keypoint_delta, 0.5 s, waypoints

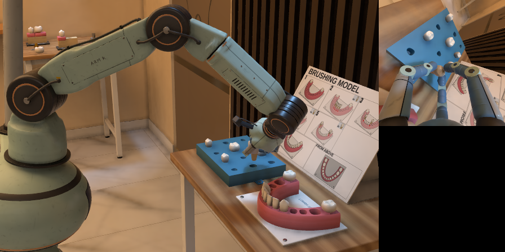R 177 557 1262, -20 65 74, 75 -38 54, 19, tips 0 -20 146, 11 6 144, -18 11 146. Base. Camera 658, -1 36 93, 100 2 0

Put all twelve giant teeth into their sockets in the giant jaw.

R475473438572494520558505490t500504498i501500500m503495498
